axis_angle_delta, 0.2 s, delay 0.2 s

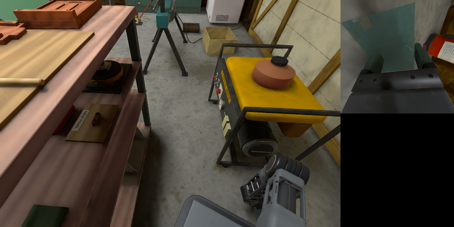R 440 -164 62, 28 -65 -71, 26 -65 71, 76. Base. Head 28 48. Camera 9 204 1042, 59 31 -74, 47 -88 0

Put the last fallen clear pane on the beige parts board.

position: -0.7 1.4 0.4; rotation: -0.93 -0.36 -0.01 13.3; gripper: 7.4
base: 0.0 0.0 0.0
head: -0.1 0.0
